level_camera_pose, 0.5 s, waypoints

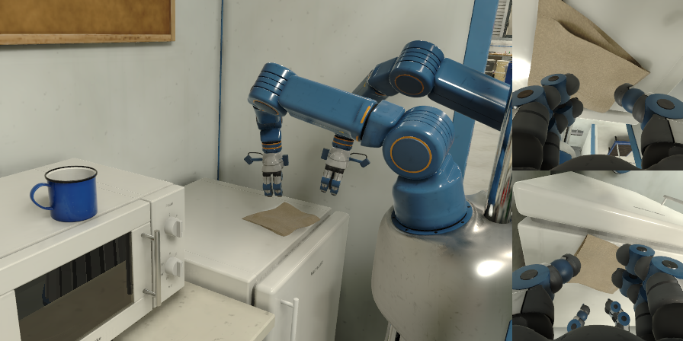R 245 453 1292, -16 99 -5, -29 -10 -95, 33, tips 0 -29 116, 15 27 118, -15 27 117. L 83 482 1329, 15 99 -2, 22 -1 98, 33, tips 0 29 116, 15 -27 117, -15 -27 117. Camera 1426, 1 31 95, 100 -5 0
R561613573484599495471490405033t500500500i500500500m500500500 L521620582515599498522499598033t500500500i500500500m500500500

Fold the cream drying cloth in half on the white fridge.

R555618572483599501436490424033 L531627595501599488565508576034i500499500
